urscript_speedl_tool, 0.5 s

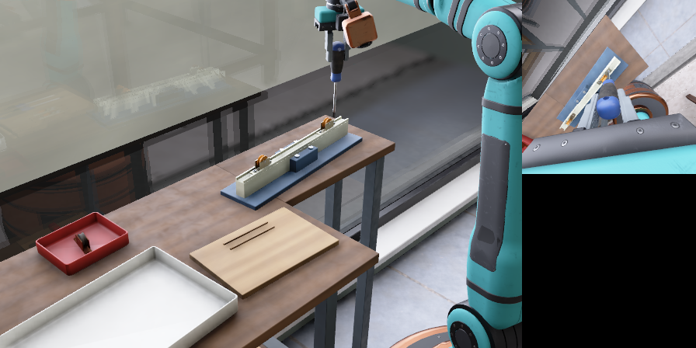R 182 570 1560, 0 100 0, 98 0 19, 31. Camera 817, -1 50 86, 100 1 0

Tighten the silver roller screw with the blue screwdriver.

speedl(in_tool([0.001, -0.002, 0.031, 0.00, 0.00, 0.05]), a=5)
rq_move(205)
